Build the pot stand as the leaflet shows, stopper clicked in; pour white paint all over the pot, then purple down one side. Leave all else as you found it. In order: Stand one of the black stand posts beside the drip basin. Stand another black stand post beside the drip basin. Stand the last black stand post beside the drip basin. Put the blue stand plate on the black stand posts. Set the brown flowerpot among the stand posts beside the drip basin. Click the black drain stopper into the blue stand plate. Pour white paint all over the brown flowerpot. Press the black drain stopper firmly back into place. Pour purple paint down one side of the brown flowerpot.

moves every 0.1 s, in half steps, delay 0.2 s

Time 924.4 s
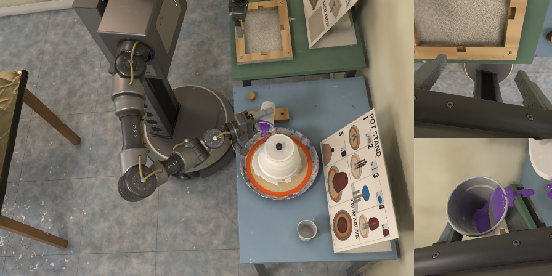C564 R504823418592507537497599488054e397793353 L481837528500600500479500402110e507751581

R494498485506500498500
R495498483506500498500
R495498483
R496498484504500500500
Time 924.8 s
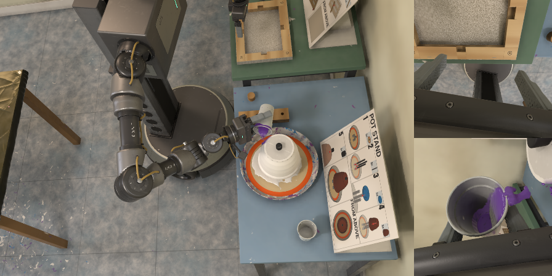C564 R503823415593505538498600491054e394792352 L481837528500600500479500402110e507751581

R498498484506500500500
R498498484502500499500
R499504487488500503500
R503510490471500507500
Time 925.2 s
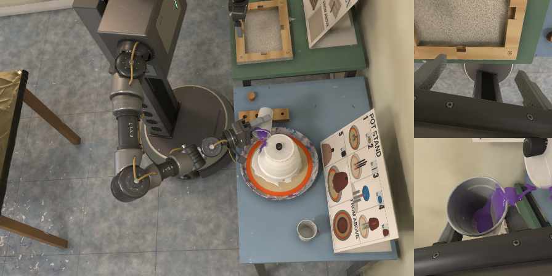C564 R502822411593503538499600495054e392792352 L481837529500600500479500402110e507751581

R503512497463500509500
R503512501461500509500
R499512503459500510500
R501510502459500510500e506480498
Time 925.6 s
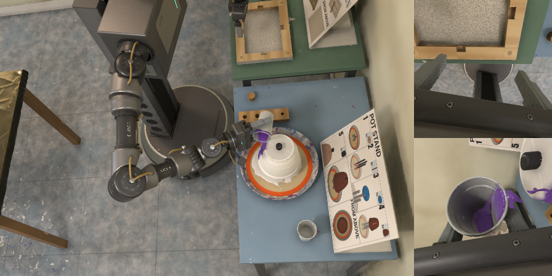C564 R502824410592514536495597476054e391789352 L481837528500600500479500402110e507751581

R500510500461500509500
R501508502464500508500
R498506501474500506500
hold
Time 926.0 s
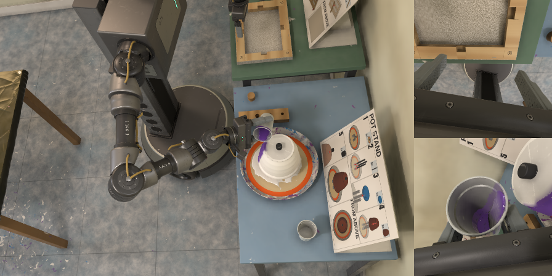C564 R502827410591529530489586450054e392786352 L481837528500600500479500402110e507751581

hold
R500500500
hold
hold
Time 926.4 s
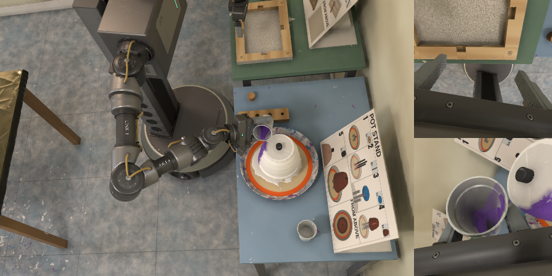C564 R502827410590533527487581443054e392785351 L481837528500600500479500402110e507751581

hold
hold
hold
hold
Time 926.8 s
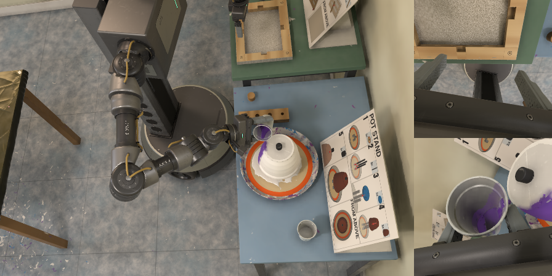C564 R502827410590533527487581443054e392785351 L481837529500600500479500402110e507751581

hold
hold
R498494479497502503500
R495490457490506506500
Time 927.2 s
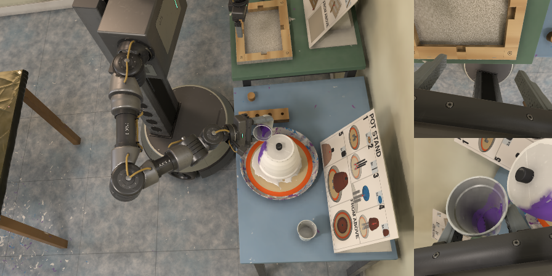C564 R502827410590533527487581443054e392785351 L481837528500600500479500402110e507751581

R490488426482510509500
R487492408477512512500
R486500391471514514500
R486512385468518517500
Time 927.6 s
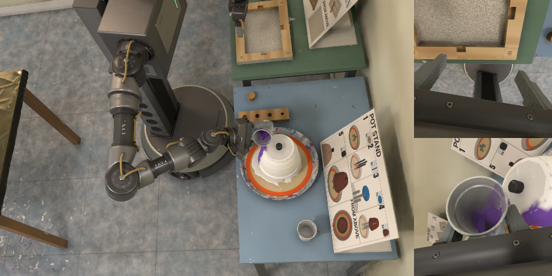C564 R501826399590539520481576438054e386782351 L481837529500600500479500402110e507751581

R486528385468518517500
R486542389470518516500
R485556392470516516500
R485564398470516516500
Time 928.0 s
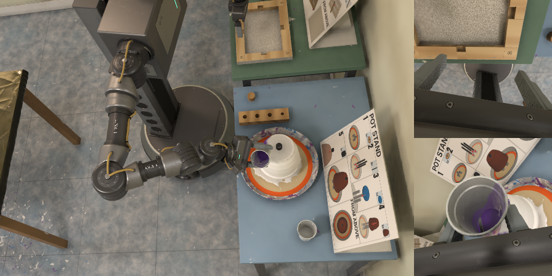C564 R498829377586551501466558426054e381781352 L481837529500600500479500402110e507751581

R485568403469516515500
R485572405471516514500
R486572406471516514500
R486570406471516514500
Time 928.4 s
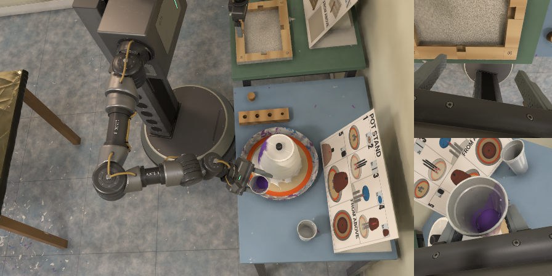C564 R495842356579558480453538420054e382782352 L481837528500600500479500402110e507751581

R486570406471516514500e536512498
R486570406472516516500
R486562413473514513500
R485560426477512512500
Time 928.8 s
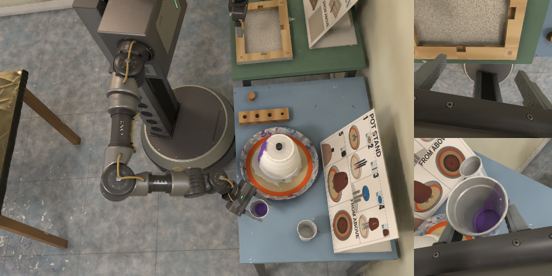C564 R493857337570559461441517421053e389785351 L481837528500600500479500402110e507751581

R491550450483508507500
R495542472491506504500
R499540492
R500540500
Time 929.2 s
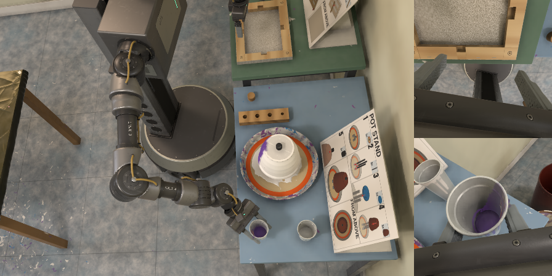C564 R491868323563558448435501424054e395789352 L481837528500600500479500402110e507751581

R501536502
R498528501500500500532
R500514500
hold
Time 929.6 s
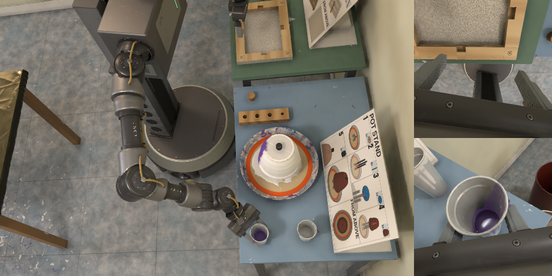C564 R491876322562557446434500425054e398793353 L481837528500600500479500402110e507751581

R501500502
hold
hold
hold
